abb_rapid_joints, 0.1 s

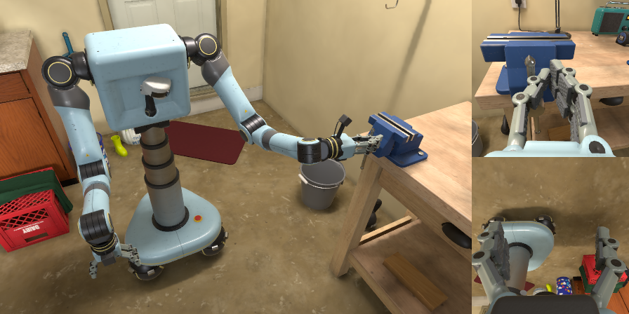R joints 30 0 86 0 -115 0, 502 -241 685, -9 0 -100, 0 -100 0, 104. L joints 41 17 78 -68 -78 -113, 601 598 978, 17 99 -1, 99 -17 1, 0. Torso joints 333. Camera 1125 -114 1539, -71 32 -63, 41 91 -1
T_ROB_R: MoveAbsJ [29.6,-0.2,86.4,-0.4,-115.2,-0.1], vmax, fine, tool0;
T_ROB_R: g_MoveTo 104.0;
T_ROB_L: MoveAbsJ [40.8,17.3,77.6,-68.4,-77.7,-113.4], vmax, fine, tool0;
T_ROB_L: g_MoveTo 0.0;
Set_torso [332.8];

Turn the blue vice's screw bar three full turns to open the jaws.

T_ROB_R: MoveAbsJ [29.5,-0.3,86.6,-0.6,-115.2,-0.2], vmax, fine, tool0;
T_ROB_L: MoveAbsJ [32.0,20.8,89.3,-64.9,-81.5,-115.7], vmax, fine, tool0;
T_ROB_L: g_MoveTo 1.1;
